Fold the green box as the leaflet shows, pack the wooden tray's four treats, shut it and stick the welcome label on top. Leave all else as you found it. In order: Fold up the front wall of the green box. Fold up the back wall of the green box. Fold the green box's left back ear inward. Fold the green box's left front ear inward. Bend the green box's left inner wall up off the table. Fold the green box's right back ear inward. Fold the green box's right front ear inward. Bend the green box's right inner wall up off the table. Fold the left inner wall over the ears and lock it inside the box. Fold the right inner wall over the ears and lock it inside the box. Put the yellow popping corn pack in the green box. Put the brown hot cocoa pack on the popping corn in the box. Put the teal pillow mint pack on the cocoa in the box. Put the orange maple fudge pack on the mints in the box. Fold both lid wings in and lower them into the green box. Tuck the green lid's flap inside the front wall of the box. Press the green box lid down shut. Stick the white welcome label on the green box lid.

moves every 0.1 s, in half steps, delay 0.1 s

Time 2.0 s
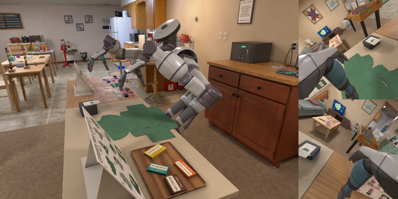C520 R389576661500600501405501469119t521486652i530630654m506630655e420559779 L469580546501600500595499530119t521514652i530370654m506370654e582591520

hold
B499501500
B497504501
B495508501
B492513502
B489518502
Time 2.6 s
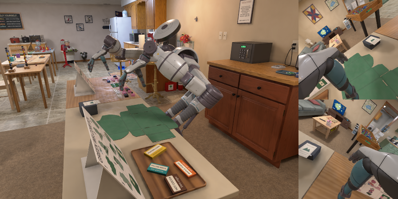C520 R391576660500600501405501469119t521486652i530630654m506630655e422559776 L471580545501600500595499530119t521513652i530370654m506370654e585591518

B486522503
B484525503
B482528504
B480531504
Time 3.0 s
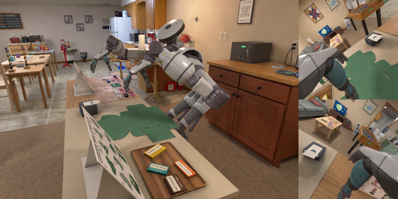C520 R399576651500600501405501468119t521486652i530630654m506630655e430559767 L481580537501600500595499531119t521513652i530370654m506370654e595591511

B478534505
B477537505
B475538506
B474540506
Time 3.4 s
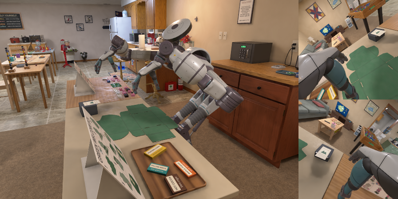C520 R413576638500600501406501467119t521486652i530630654m506630655e442559754 L496580525501600500595499533119t521514652i530370654m506370654e611591501

B474540506
B474541505
B474541505
B474541506
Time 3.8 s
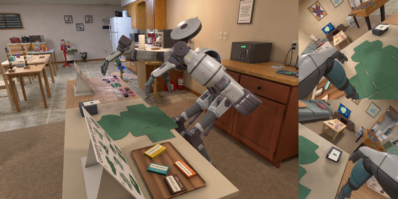C520 R429576623500600501406501465119t521486652i530630654m506630655e457559740 L514580512501600500594499534119t521513652i530370654m506370654e630591489

B475539506
B476538505
B477536505
B478533505
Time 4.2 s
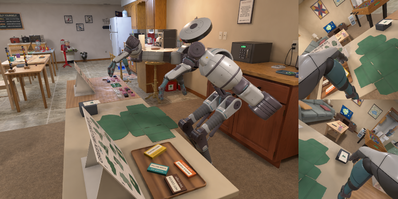C520 R445576609500600501407500464119t521486652i530630654m506630655e470559727 L531580499501600500593499535119t521514652i530370654m506370654e647591478

B480530504
B483527503
B485524503
B487520503
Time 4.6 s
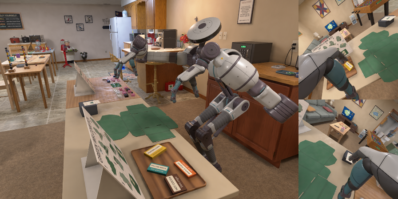C520 R457576599500600501407500463119t521486652i530630654m506630655e481559717 L545580490500600500593500537119t521514652i530370654m506370654e660591470

B489517503
B492512502
B495508501
hold
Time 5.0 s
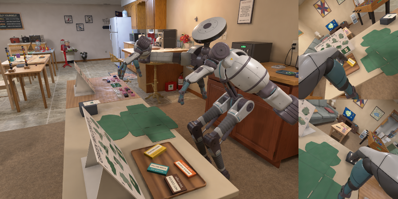C520 R464576593500600501408500462119t521486652i530630654m506630655e485559712 L552580485500600500593500537119t521514652i530370654m506370654e666591467

hold
hold
hold
hold
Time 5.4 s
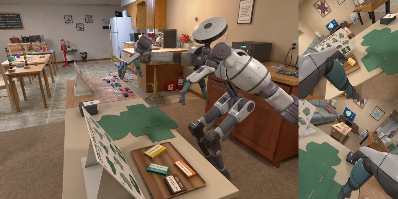C520 R463576593500600501407501462119t521486652i530630654m506630655e485559712 L552581485501600500593499537119t521513652i530370654m506370654e666591467

hold
hold
hold
hold
hold
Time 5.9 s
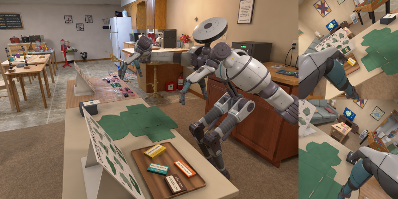C520 R464576593500600501408501462119t521486652i530630654m506630655e486559712 L552580484501600500593499537119t521513652i530370654m506370654e666591467

R500502500e502498502 L500502500e500500502
Re502494502 Le502500504
Re504490504 Le502500506
Re504490504 Le502500508
Re506488506 Le504498508
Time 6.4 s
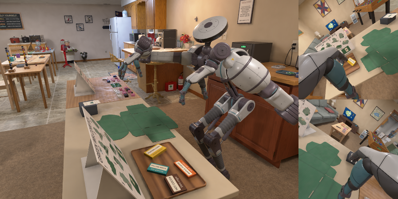C520 R464576593500600501407500462119t521486652i530630654m506630655e486557713 L552581484501600500593499537119t521513652i530370654m506370654e667591468

Re506486506 L500502500e506498510
Re506482506 Le506496512
R500502500e508480506 L500502500e506496512
R500504500e508480508 Le508494514
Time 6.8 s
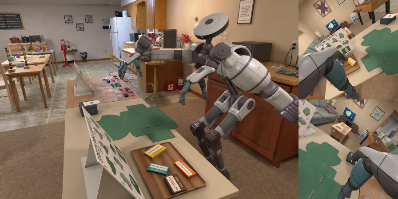C520 R464576593500600501408501462119t521486652i530630654m506630655e488554714 L552581484501600500593499537119t521513652i530370654m506370654e668590470

Re508478508 Le508494516
Re508476508 L500502500e510492516
Re508478506 Le510492516
Re508478506 Le510490516
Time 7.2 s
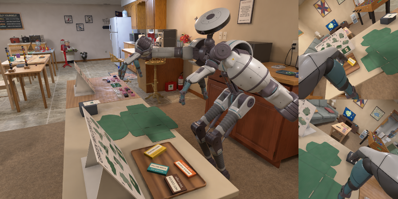C520 R464577593500600501408501462119t521486652i530630654m506630655e489549715 L552581485501600500593499537119t521513652i530370654m506370654e670589473

Re508476506 Le510488516
Re508476506 L500502500e510490516
Re508478506 Le508490516
Re508478506 Le508488516
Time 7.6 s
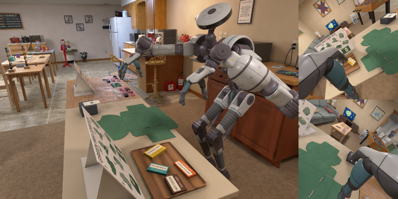C520 R464577593500600501408501462119t521486652i530630654m506630655e491544717 L552581485501600500593499537119t521513652i530370654m506370654e672587476

Re508476504 Le510488518
Re508474504 Le512484518
Re510472504 Le512484518
Re510472504 Le512484518
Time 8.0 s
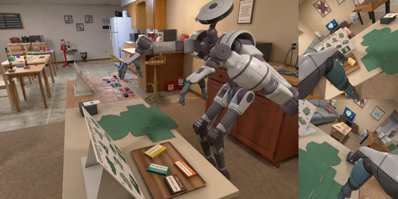C520 R464576593500600501408501462119t521486652i530630654m506630655e492539718 L552581484501600500593499537119t521513652i530370654m506370654e674584480

R500500500e510472504 Le510484518
Re510474504 Le510482518
Re510472502 Le510482520
R500500500e512468502 Le512480520
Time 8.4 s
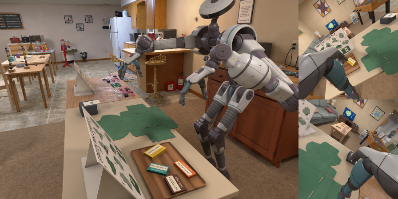C520 R464576593500600501408501462119t521486652i530630654m506630655e494533718 L552581485501600500593499537119t521513652i530370654m506370654e676580483

Re510470502 L500500500e510482518
R500498500e508478502 L500500500e508486514
Re506486500 Le504490508
L500496500
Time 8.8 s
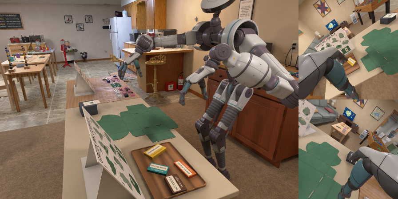C520 R464577593501600501408501462119t521486652i530630654m506630655e496529719 L552581484501600500593499537119t521513652i530370654m506370654e678577486

Re502492500 Le500494504
hold
hold
L500502500
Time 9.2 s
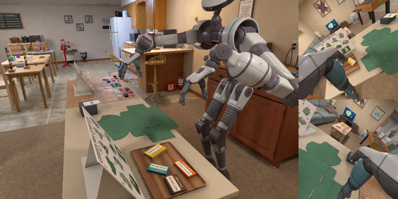C520 R464576593500600501408500462119t521486652i530630654m506630655e496528719 L552580484500600500593500537119t521513652i530370654m506370654e678577487

hold
hold
hold
R524514494498500506500t500503501i500497501m500497500 L472512516500516500500t500497501i500503501m500503500
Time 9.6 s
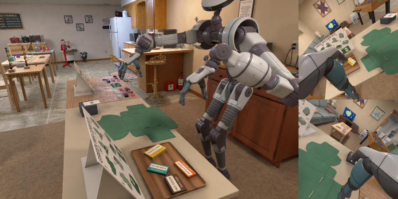C520 R464576593500600501408501462119t521486652i530630654m506630655e496528719 L552581484500600500593500537119t521513652i530370654m506370654e678577487

R548532489496500510500t500506501i500493501m500493500 L442526529500532500500t500494501i500507501m500507500
R562546487494500514500t500509501i500490501m500490500 L424534537500540498500t500491501i500509501m500510500
R560544487494500514500t500510500i500490500m500489500 L422532535500540500500i500504500m500505500
R560544487494500514500t500510500i500491500m500489500e504532490 L422534537500542502500t500495500i500504500m500505500
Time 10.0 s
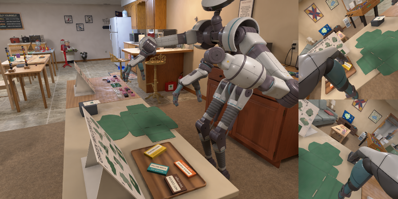C520 R472583591493600498408493462106t522495653i530620655m506622654e497534718 L541586490502600500599498517106t522506653i530379655m506378654e668577485

R562544487494500514500t500511500i500491500m500490500e504534486 L424534537500542502500t500494501i500504500
R562544485494500514500t500511500i500490500m500490500e504536482 L424534537500540502500t500499500i500500499m500501500
R562546485494500512500t500511500i500490500m500489500e504540478 L424534537500540500500t500498500i500499500m500501500
R560544487494502512500t500511500i500490500m500489500 L423534539500540500500t500502500i500499500
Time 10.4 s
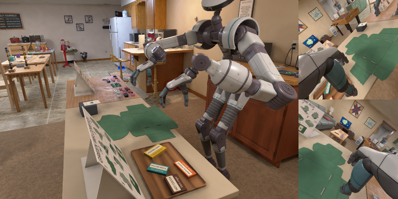C520 R484591588483598494409482463079t522508653i530607655m506608654e498541715 L526593498501600499599499489099t522501654i530381654m506381654e653581486

R560546489496502512500t500511500i500489500m500489500 L424534537500542500500i500501500
R560544487496500514500t500510500i500491500m500495500 L426532537502542502500t500501500
R560544485494500514500t500502500i500496500m500495500e508546468 L426532537502540502500
R562546485494500514500t500502500i500497500m500496500e508546466 L426534537500540502500
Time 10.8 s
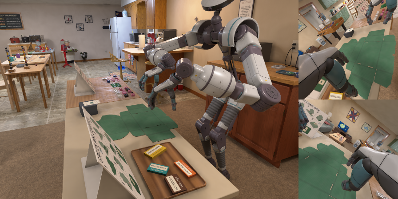C520 R496600585474596490411472464054t521521653i530595655m506597655e499551709 L511600505502600499592498460100t522502654i530382655m506382654e635584489

R560544487494500514500t500500499i500497500m500499500e510548462 L426534537500540500500
R562546487496500514500t500508499i500493499m500498499e512552462 L426534537500540500500
R560546487496500512500t500501500i500500499m500499500e517552460 L426532537500540500500
R560544487494500512500i500502500e519552458 L424532537500540502500
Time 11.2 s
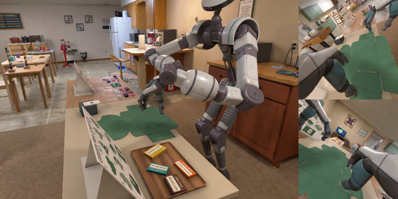C520 R508609582465593486414462466047t522524653i530590654m506594654e502561702 L496607513501600499577498436100t522502654i530382654m506382654e616585494

R560548487494502514500e521554458 L426534537500540500500
R556550489494502516500t500499500e523554458 L426534537500538500500
R550552489494500516500e525550460 L426532537498538500500
R538564493494500516500e524548470 L428544537498538500500
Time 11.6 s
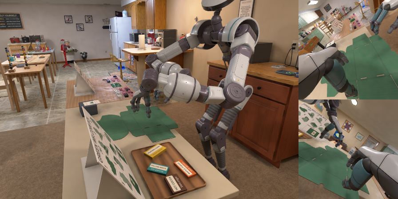C520 R519618579455588483418452469050t521523653i530593655m506593654e506572693 L481614520501600499556499417100t522502654i530382654m506382654e596582502

R522570492494500518500e524544478 L432552535498538500500
R508574496494500518500e524540486 L454576523500526502500
R502572498494500516500e522534492 L478594512500512502500
R498546500496500510500e514520496 L496570500
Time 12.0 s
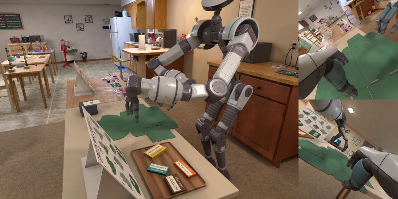C520 R523632578445581479425441471050t521523653i530593655m506593654e511580690 L469627527501600499536499407100t522502654i530382654m506382654e583581511

R500516498 L500524498
R500500500 L502500498
hold
hold
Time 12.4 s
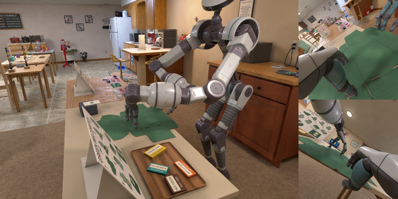C520 R523636577442579478426438472050t521523653i530593655m506593654e512581689 L469633527500600499536499407100t522502654i530382654m506382654e583582512

hold
hold
R498500500
hold
hold
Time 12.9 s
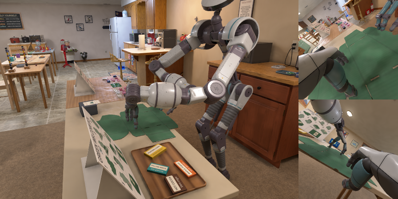C520 R523636577443579478426439472050t521523653i530593655m506593654e512581690 L469633527500600499536499407100t522502654i530382654m506382654e584582512

hold
R494514496 L502510500
R488526494 L504520502
R480526490 L506530502
R472512488e494492496 L506526502
